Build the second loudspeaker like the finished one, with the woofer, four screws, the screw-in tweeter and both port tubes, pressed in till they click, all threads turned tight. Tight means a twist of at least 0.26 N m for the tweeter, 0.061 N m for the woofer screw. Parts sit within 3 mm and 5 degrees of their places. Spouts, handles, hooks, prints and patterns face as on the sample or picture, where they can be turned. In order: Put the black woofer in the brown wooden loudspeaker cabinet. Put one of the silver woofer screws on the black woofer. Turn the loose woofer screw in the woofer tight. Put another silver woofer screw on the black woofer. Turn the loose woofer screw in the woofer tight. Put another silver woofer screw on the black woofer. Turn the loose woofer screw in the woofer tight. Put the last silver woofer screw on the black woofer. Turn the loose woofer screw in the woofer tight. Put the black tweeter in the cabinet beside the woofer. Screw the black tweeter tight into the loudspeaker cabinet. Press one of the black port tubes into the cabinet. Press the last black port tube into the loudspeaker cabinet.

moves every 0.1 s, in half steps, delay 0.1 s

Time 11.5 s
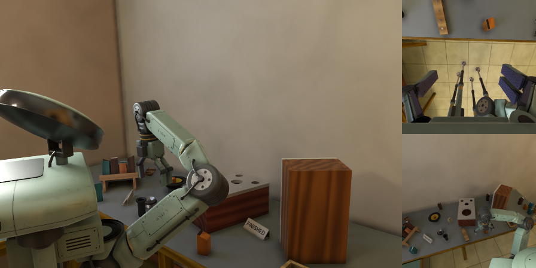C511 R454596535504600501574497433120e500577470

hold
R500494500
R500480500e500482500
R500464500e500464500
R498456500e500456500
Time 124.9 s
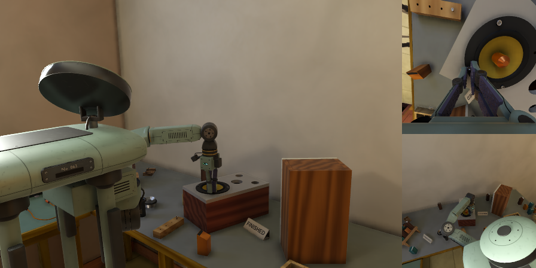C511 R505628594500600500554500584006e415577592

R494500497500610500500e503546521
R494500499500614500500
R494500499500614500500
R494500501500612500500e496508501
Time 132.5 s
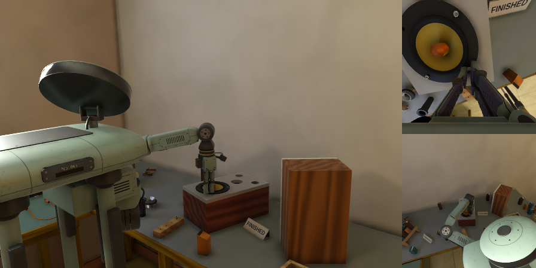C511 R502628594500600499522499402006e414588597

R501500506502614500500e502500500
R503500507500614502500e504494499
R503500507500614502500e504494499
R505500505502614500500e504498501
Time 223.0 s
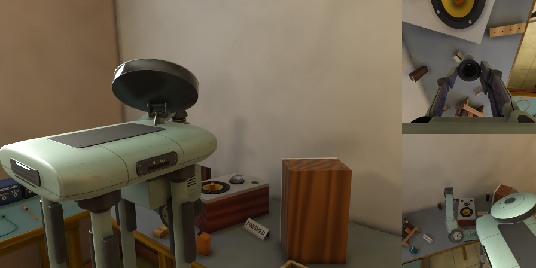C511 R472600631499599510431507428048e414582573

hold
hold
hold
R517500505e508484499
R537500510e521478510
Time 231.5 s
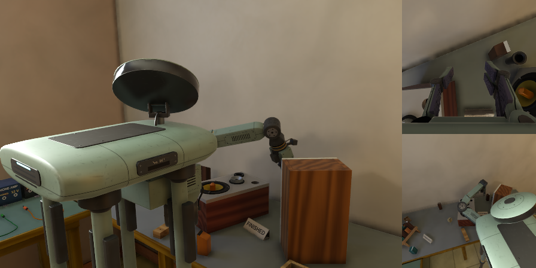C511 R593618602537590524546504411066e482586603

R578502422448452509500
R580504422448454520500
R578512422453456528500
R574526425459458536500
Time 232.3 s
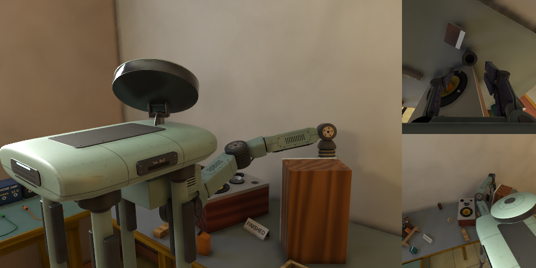C511 R622630573499598481593494463066e533589585

R504544499503490507500
R500532502506496503500
R500518500504498501500
hold
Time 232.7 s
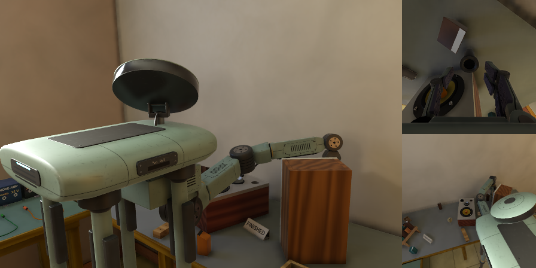C511 R623640572495598484595500469066e537593583

hold
R498508498504500499496
R499520494509500497500
R499526492511500496500
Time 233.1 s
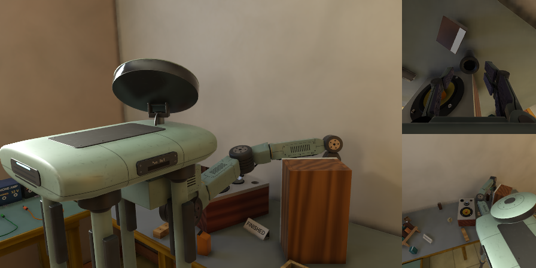C511 R623641572495599486595500469063e537594583

R499526494511500496500
R499524496509500497500
R500520498504502499500
R500512500
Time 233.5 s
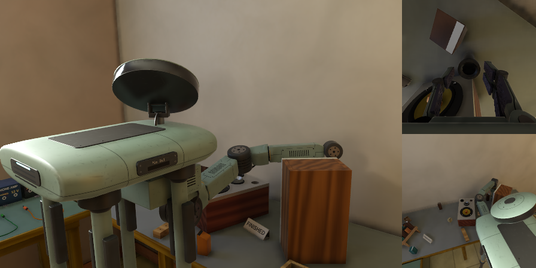C511 R623647571498600493595500469062e535594585

hold
hold
hold
R500500500500500500460
R500500500500500500460
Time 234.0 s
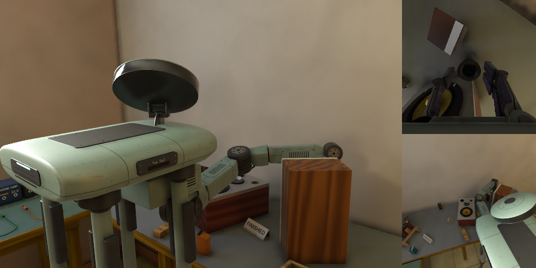C511 R623648571498600493595500469062e535595585

R500500500500500500460
R500500500500500500460
R500500500500500500460
R500500500500500500490
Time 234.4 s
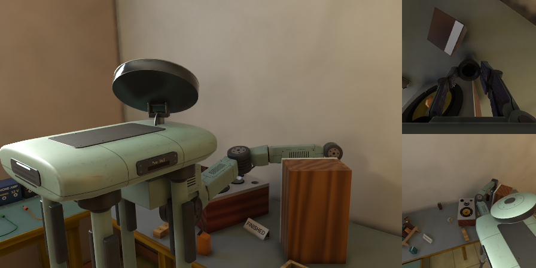C511 R623648571498600493595500469049e535595585

R500500500500500500490
R500500500500500500490
hold
hold
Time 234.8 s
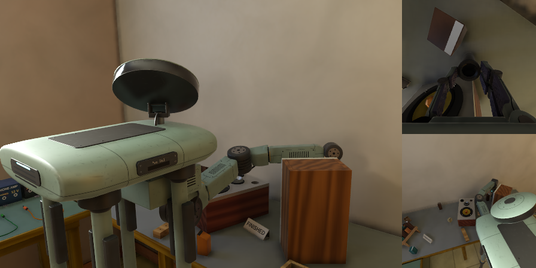C511 R623648571498600493595500469048e535595585

hold
hold
R500486502
R502468502496498501500
R503446507491500503500
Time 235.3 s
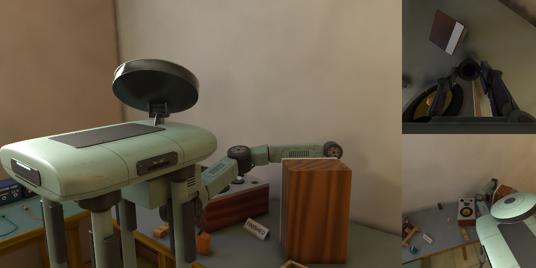C511 R623645571498600492595500469048e535594585

R502430511492500501500
R504412511494500497500
R504398511497500493500
R502394511498500489500
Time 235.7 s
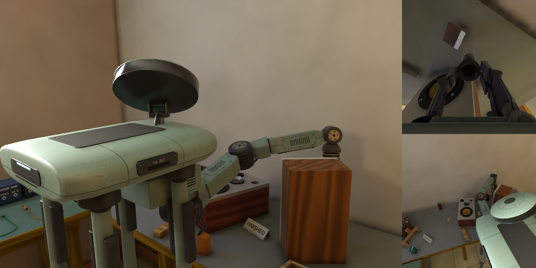C511 R624629573498599487595497469048e536589582

R497396516500500490500
R479406527501500492500
R459420540501502494500
R434448554503504496500
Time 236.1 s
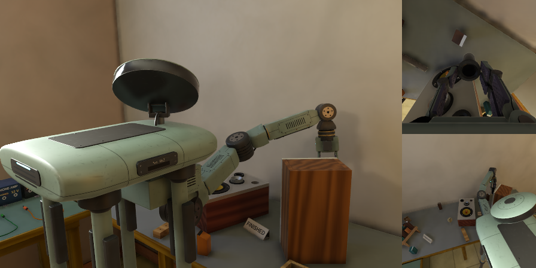C511 R621607578506599487595491469048e534579579

R419476561502506500500
R414494563501506504500
R412500562503506505500
R410500562503506505500
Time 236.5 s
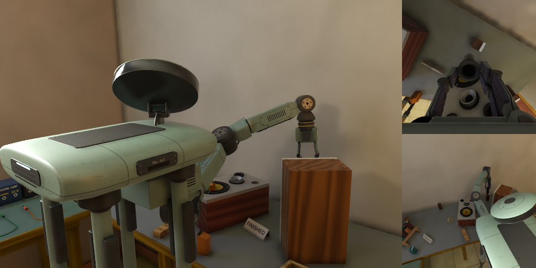C511 R604602591505599489593491465048e519575588

R410498564503506505500
R414498563501506506500
R412500564503506507500
R413500560503506505500
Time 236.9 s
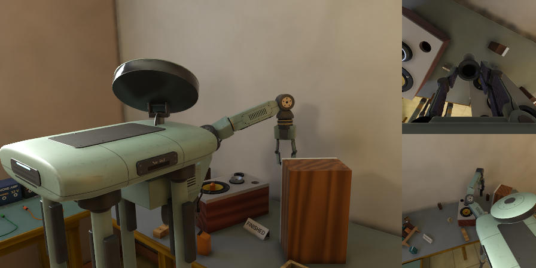C511 R584602605502600491592495460048e502575595

R410498562503506505500
R412498562501506504500e439510514
R422502556501506504500
R442514543
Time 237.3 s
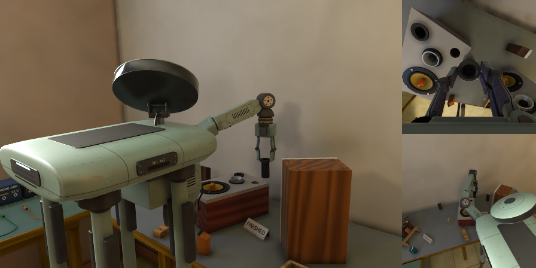C511 R565601618499600493590498456048e487575599

R461524528502502502500
R479528515502502502500
R493528507
R500518502
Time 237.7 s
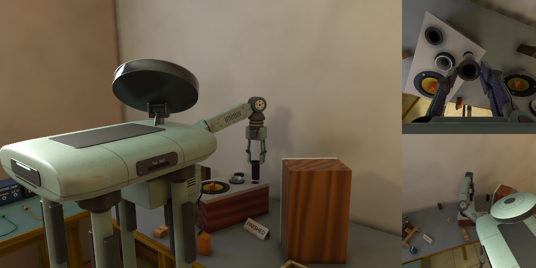C511 R557606623497600494589500454048e480578600

hold
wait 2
R500500500
R498504500
R498510500
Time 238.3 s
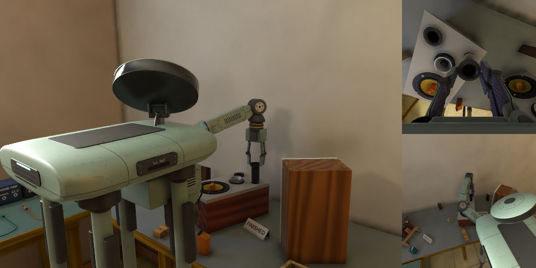C511 R557608624497600494589500455048e479579601

R498516500
R498516500
R500518500
R500526500
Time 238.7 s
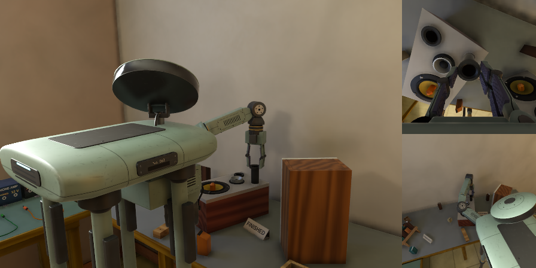C511 R557611623497600494589500455048e478580601

R500536500
R500544500
R500548500
R500552500
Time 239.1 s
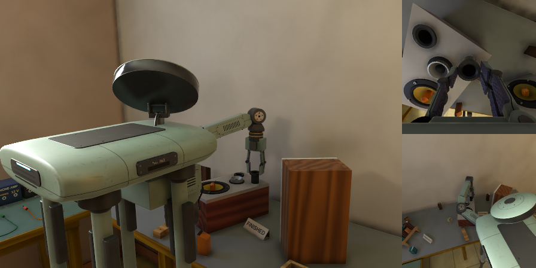C511 R557620623497600494589500455048e476584603

R500544500
R500530500
R500518500
R500508500
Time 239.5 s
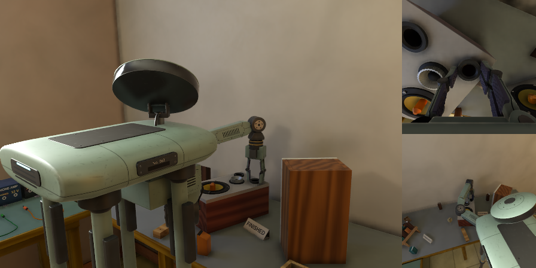C511 R557628623497600494589500455048e474588604

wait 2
R498506500
R498512500
R498520500
R498526500
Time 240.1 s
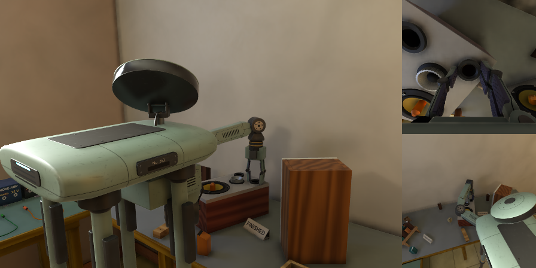C511 R557629623497600494589500455048e474589604

R498530500
R498534500
R498534500
hold
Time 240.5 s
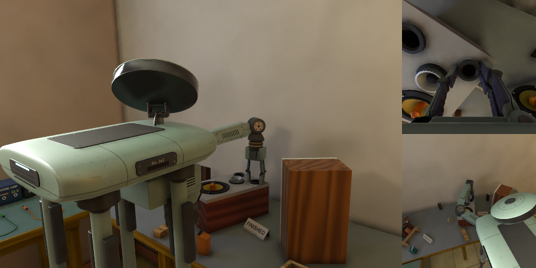C511 R557629623498600495589499454048e474589605

hold
R498522500
R498514500
R498504500
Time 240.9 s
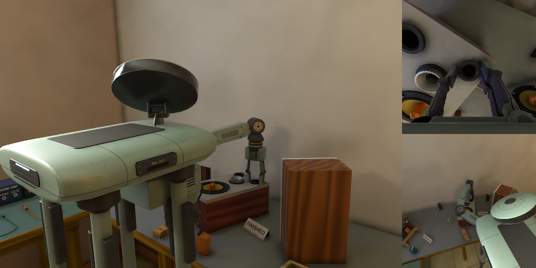C511 R557629623499600495589499454048e473590605

R498496500
hold
hold
R500496500
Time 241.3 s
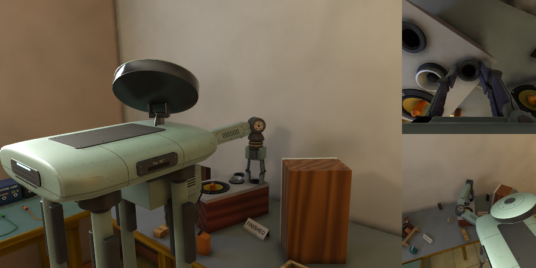C511 R557629623497600494589500455048e474589604

R500494500
R498500500
R500506500
R500506500
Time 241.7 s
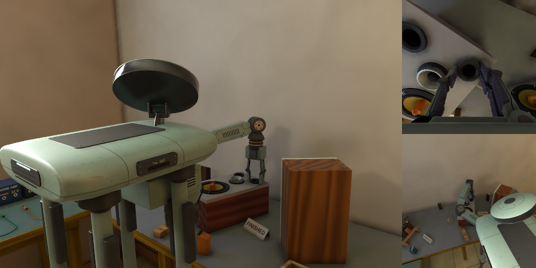C511 R557628623497600494589500455048e474589604

R498502500500500500512
R498502500
hold
hold
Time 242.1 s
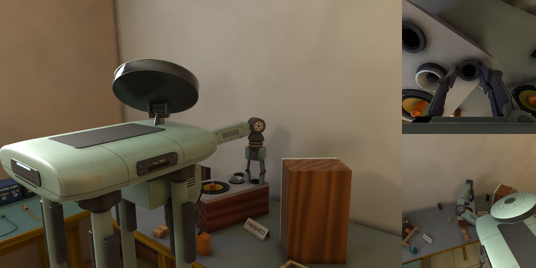C511 R557629623497600494589500455051e473589604

hold
hold
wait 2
R500494500504500499500
R500488500507500497500
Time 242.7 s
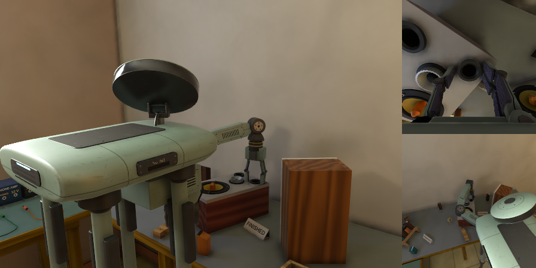C511 R557629623497600494589500455060e473589604

R500486498509500495500
R500488498509500495500
hold
hold
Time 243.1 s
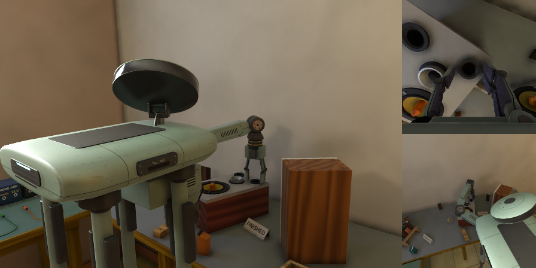C511 R557627623500600500589500454060e471587604

hold
R500500500500500500472
hold
hold
hold
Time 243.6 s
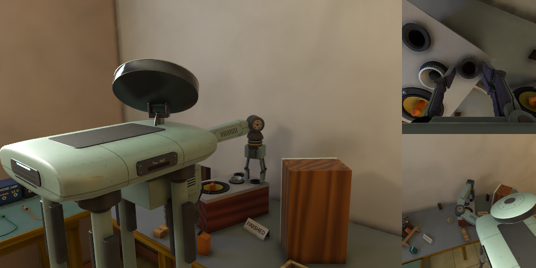C511 R557626623500600500589500455054e471587604

hold
hold
hold
hold
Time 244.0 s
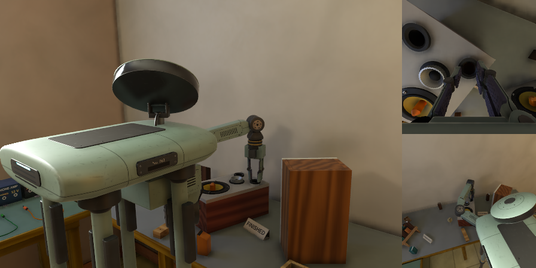C511 R557626623500600500589500455032e471587604

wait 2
R500506500
R500512500
R500514500
R500520500
R500526500
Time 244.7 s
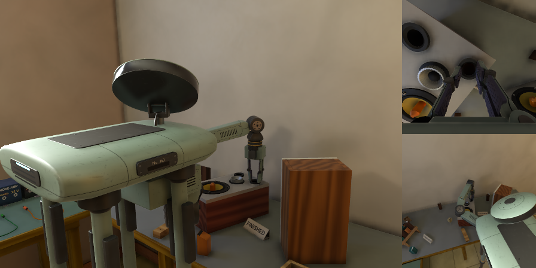C511 R557627623501600501589500455032e471587604

R500532500
R500536502498500502500
R500540502
R500542500
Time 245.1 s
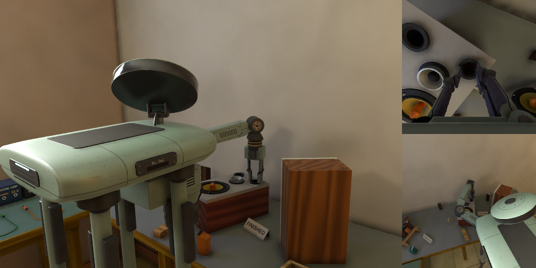C511 R557627623501600501589500455032e471588604

hold
hold
R500530502
R500518500
R500506500
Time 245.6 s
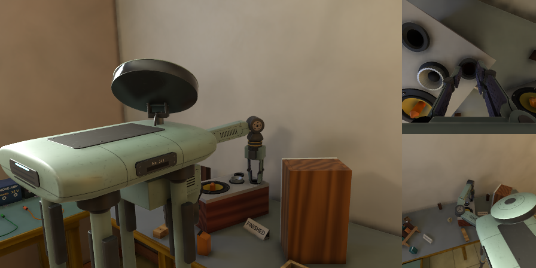C511 R557627623500600500589500455032e471588604

R498496500
R498494500
R500496500500500500528
hold
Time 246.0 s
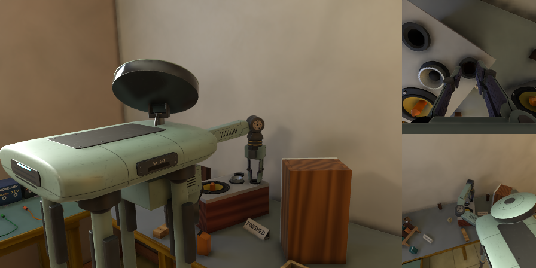C511 R556627623500600500589500455032e471587604

hold
R500500500
hold
hold
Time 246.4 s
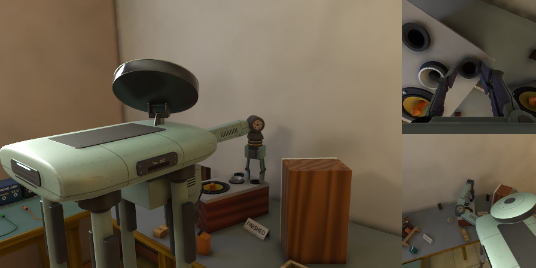C511 R557626623500600500589500455056e471587604

hold
hold
R500506500
R500510500
R500512502
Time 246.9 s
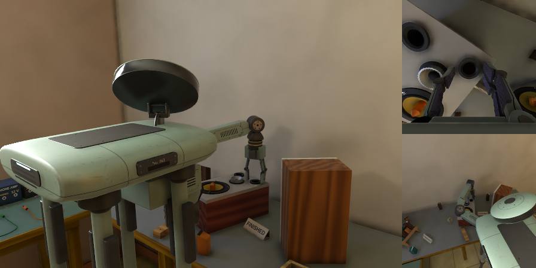C511 R557627623500600500589500455060e471587604

R500510500
R500506500
hold
hold
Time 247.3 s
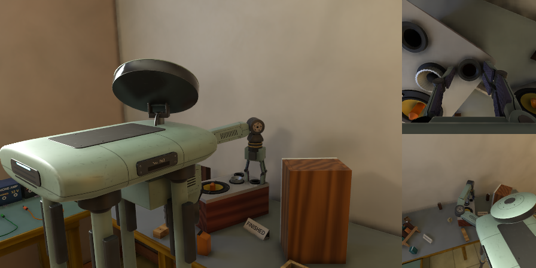C511 R557629623500600500589500455060e471588604

R500500500500500500460
R500500500500500500460
R500500500500500500460
R500500500500500500460
R498500500500500500460
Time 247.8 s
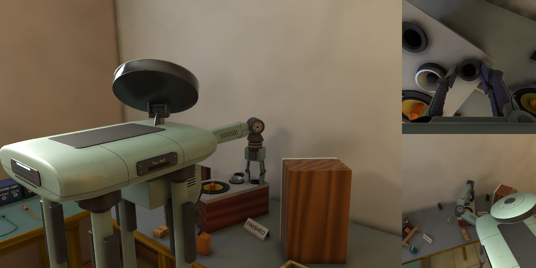C511 R557629623500600500589500454049e471588604

R498500500500500500490
R498500500500500500490
R498500500500500500490
hold
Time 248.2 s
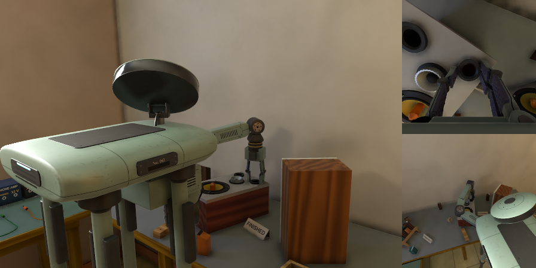C511 R557629623500600500589500454048e471588604

hold
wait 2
R498500500498500502500
R498498500493500503500
R498498500491500505500
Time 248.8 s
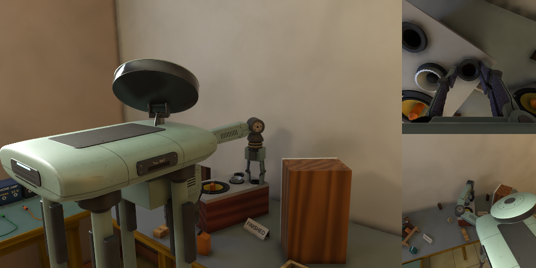C511 R557629623500600499589500454048e471588604

R498496500491500505500
hold
hold
R498496500500500502512
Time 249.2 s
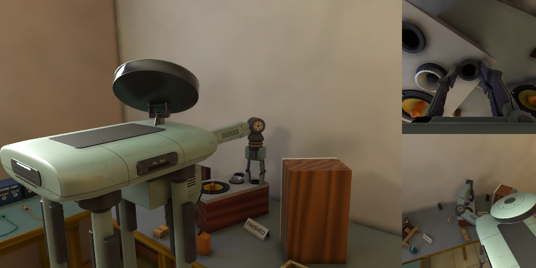C511 R557629623498600494589499454048e473589604

hold
hold
hold
hold
